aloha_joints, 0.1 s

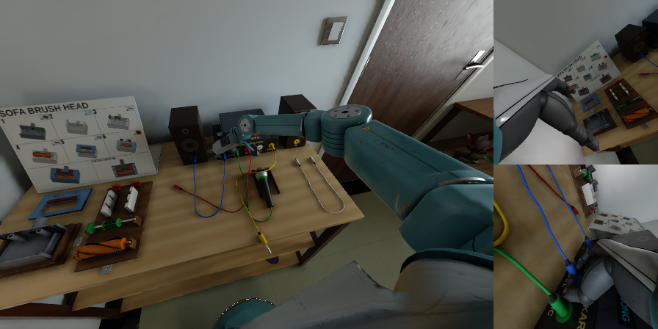R joints 89 27 -103 59 117 -30 -76, 676 -139 34, 43 -6 -90, 14 99 0, 11, tips 19 27 106, 18 64 108, 7 43 68. L joints 102 73 -39 113 88 -109 36, 418 379 418, 0 0 -100, -100 0 0, 96, tips 15 12 123, 21 -106 124, 4 -106 125. Torso joints 256. Base. Head -23 47. Camera 162 -31 530, 63 -27 -73, -39 -92 0
[1.781, 1.277, -0.683, 1.980, 1.532, -1.910, 0.620, 1.00, 0.015, 0.012, 0.123, 0.021, -0.106, 0.124, 0.004, -0.106, 0.125, 1.547, 0.466, -1.795, 1.027, 2.045, -0.522, -1.333, 0.12, 0.019, 0.027, 0.106, 0.018, 0.064, 0.108, 0.007, 0.043, 0.068, 0.256, 0.000, 0.000, 0.000, -0.405, 0.821]

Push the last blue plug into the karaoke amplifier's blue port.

[1.781, 1.276, -0.683, 1.980, 1.532, -1.910, 0.621, 1.00, 0.015, 0.012, 0.123, 0.021, -0.106, 0.124, 0.004, -0.106, 0.125, 1.556, 0.481, -1.813, 1.065, 2.029, -0.504, -1.301, 0.09, 0.018, 0.030, 0.106, 0.017, 0.064, 0.108, 0.007, 0.044, 0.073, 0.256, 0.000, 0.000, 0.000, -0.402, 0.820]
